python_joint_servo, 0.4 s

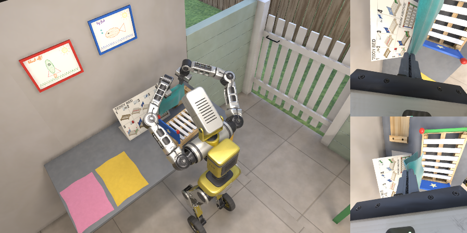R joints 125 34 -98 76 103 -93 115, 541 -190 418, 34 1 -94, -90 -29 -33, 2. L joints 121 6 -90 66 95 -97 -26, 525 7 418, 39 7 -92, -92 -7 -40, 2. Torso joints 401. Base. Camera -561 641 1606, 55 -37 -75, -63 -78 -7
right.servo_j([2.180, 0.587, -1.718, 1.334, 1.790, -1.616, 2.014])
right.gripper.move(0.002)
left.servo_j([2.107, 0.102, -1.567, 1.152, 1.650, -1.700, -0.452])
left.gripper.move(0.002)
torso.move(0.401)
base.move(0.000, 0.000, 0.000)

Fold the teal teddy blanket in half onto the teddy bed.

right.servo_j([2.089, 0.597, -1.732, 1.248, 1.730, -1.553, 1.904])
right.gripper.move(0.003)
left.servo_j([2.030, -0.029, -1.612, 0.975, 1.575, -1.644, -0.496])
left.gripper.move(0.003)
